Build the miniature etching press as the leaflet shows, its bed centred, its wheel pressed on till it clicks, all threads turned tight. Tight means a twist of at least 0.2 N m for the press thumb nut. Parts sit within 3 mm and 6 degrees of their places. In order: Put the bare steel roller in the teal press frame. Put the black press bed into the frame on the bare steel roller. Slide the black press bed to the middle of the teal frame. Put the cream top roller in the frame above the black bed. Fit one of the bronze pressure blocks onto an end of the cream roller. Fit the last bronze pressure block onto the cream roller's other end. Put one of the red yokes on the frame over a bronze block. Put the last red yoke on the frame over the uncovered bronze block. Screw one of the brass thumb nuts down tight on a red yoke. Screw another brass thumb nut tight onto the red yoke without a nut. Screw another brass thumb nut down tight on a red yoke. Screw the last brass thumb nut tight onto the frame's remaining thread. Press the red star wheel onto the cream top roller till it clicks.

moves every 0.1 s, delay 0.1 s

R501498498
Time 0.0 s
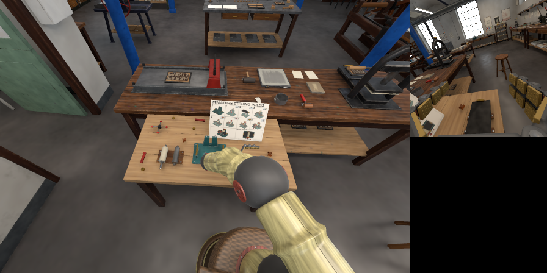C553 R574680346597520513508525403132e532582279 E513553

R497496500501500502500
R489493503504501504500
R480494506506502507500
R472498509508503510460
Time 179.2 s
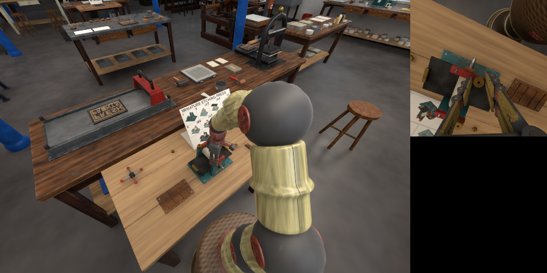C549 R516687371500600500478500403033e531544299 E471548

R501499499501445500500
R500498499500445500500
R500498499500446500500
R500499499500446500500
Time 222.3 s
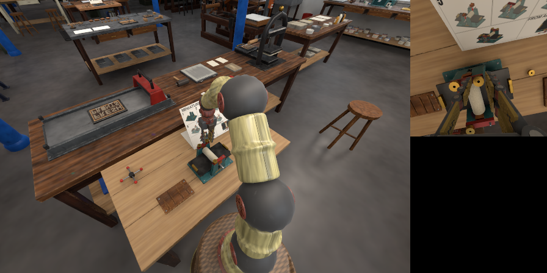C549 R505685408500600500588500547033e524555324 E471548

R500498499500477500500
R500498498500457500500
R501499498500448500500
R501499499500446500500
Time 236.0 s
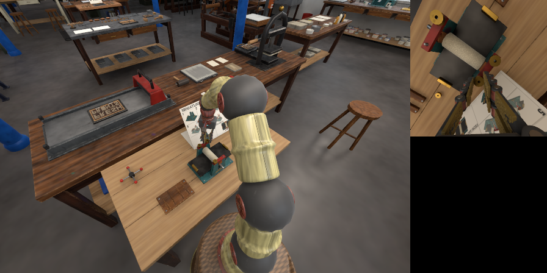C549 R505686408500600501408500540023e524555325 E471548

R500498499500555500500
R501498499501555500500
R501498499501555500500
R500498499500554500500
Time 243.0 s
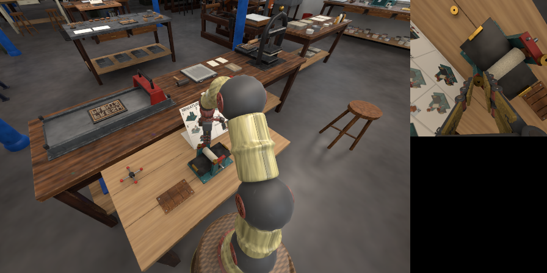C549 R504686408501600500481500402023e524555325 E471548

R501498499501553500500
R501498499501553500500
R501498499501553500500
R501498499501553500500
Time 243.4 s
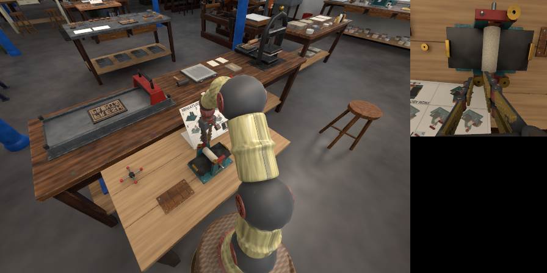C549 R504686408500600500416500445023e524555325 E471548

R501498499501553500500
R501498499501553500500
R501498498501553500500
R501498498500553500500
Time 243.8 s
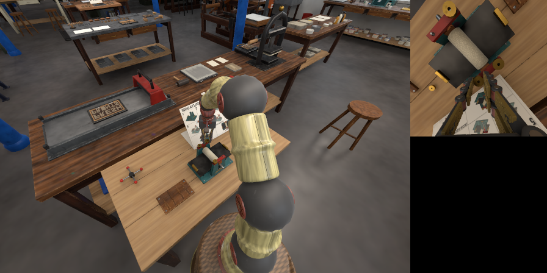C549 R505686408500600501402500522023e524555325 E471548

R501498498500553500500
R501498498500553500500
R501498498500553500500
R501498498500553500500
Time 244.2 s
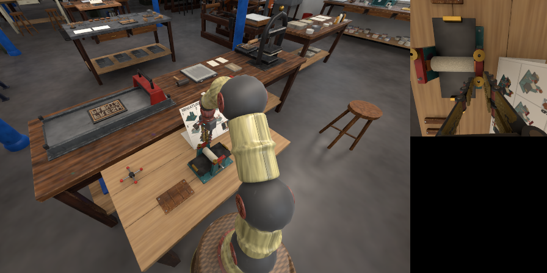C549 R505686408500600500448500585023e524555324 E471548

R500497498500553500500
R500497498500549500500
R500497498500531500500
R500497499501512500500
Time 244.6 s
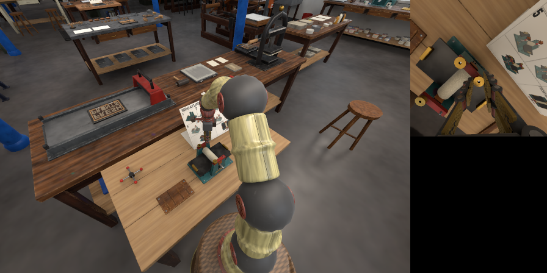C549 R505686407500600500510500600023e524555324 E471548

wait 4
R501496499
R501495499
hold
hold
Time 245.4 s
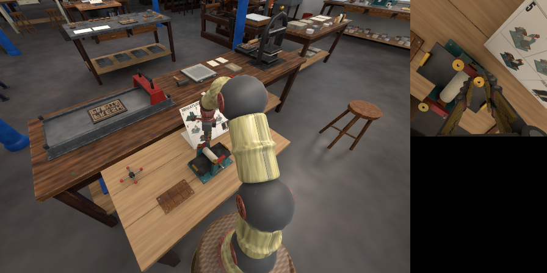C549 R505686407500600501512499599023e524555324 E471548

R501495499500514500500
R501495499500526500500
R501495499500520500500
hold
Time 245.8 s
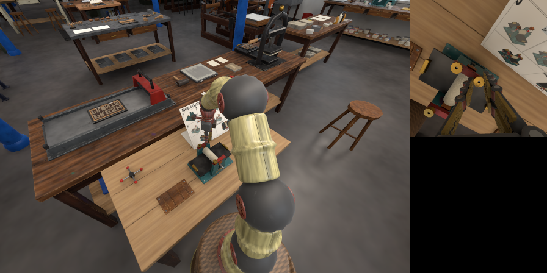C549 R505686407500600500533500594023e525555324 E471548

hold
R501495499500515499500
R501495499500527499500
R502495499500520500500
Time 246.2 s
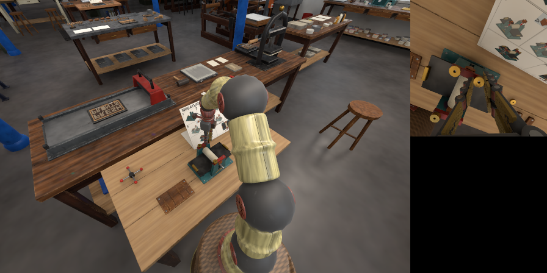C549 R505686407500600500548500588023e524555324 E471548

R502495498500508500500
hold
hold
R502495498500512499500
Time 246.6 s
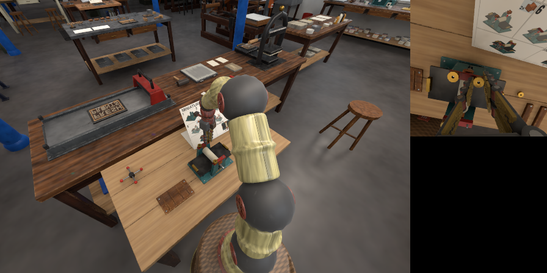C549 R505686407500600501557500582023e525555324 E471548

R501495498500521499500
R501495498500516500500
R501495498500507500500
hold
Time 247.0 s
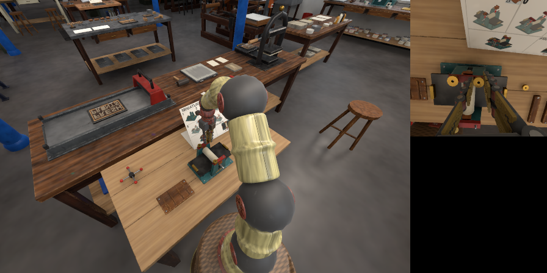C549 R505686407500600501571499570023e524555323 E471548

hold
R500498499500500500500
hold
hold
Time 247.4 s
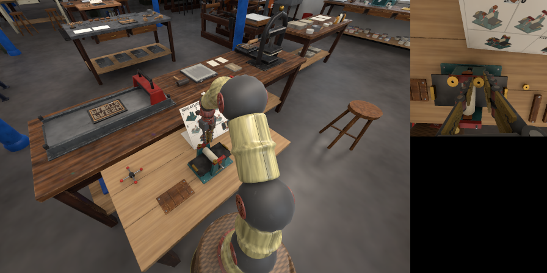C549 R504686408500600501571499570023e524555324 E471548

hold
R500498499500500500510
hold
hold
hold
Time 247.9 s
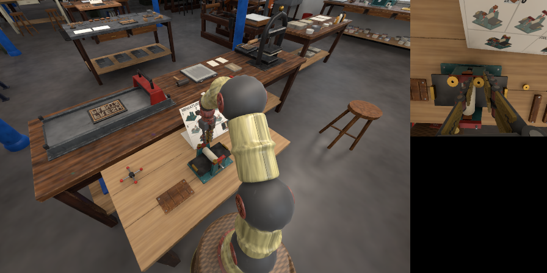C549 R504686408500600501571499570027e524555325 E471548

hold
hold
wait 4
R500500498500502500500
hold
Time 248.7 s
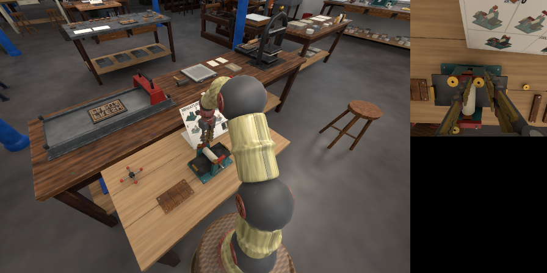C549 R504686408500600501572500570033e524555325 E471548

hold
R501489497500498499500
R500479496500496499500
R498477496500491500500
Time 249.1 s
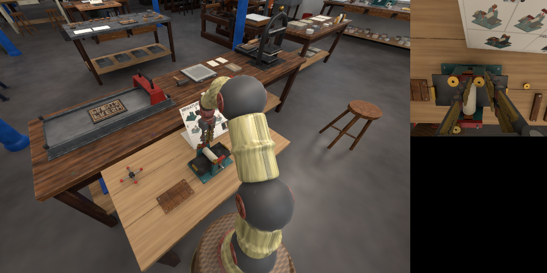C549 R504684407501600501571499570033e524553322 E471548

R496482495500487500506
R495489495500484500500
R495494494500483500500
R495497494500482500500
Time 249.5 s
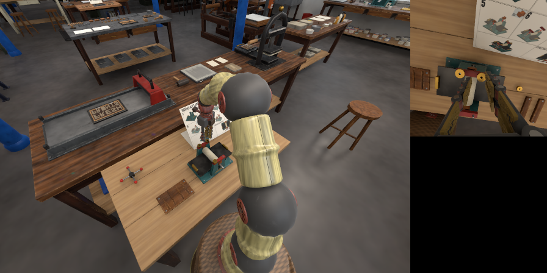C549 R502678406500600501556499583035e524551320 E471548

R494497495500482500500
R494498494500482500500
R495498494500482500500
R495498494500483500500
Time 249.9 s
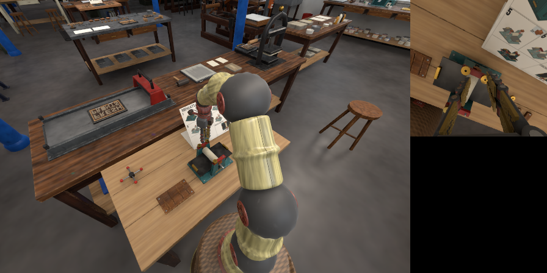C549 R500677404501600501531499595039e523550318 E471548

R495499495499483500500
R495499495499482500500
R494499495500482500500
R494499494500483500500
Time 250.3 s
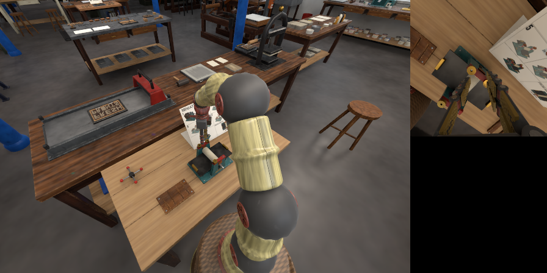C549 R497677402501600501504499600039e522550317 E471548

R495499493500483500500
R495500494500482501500
R495502495500482501500
R495507496500484500500
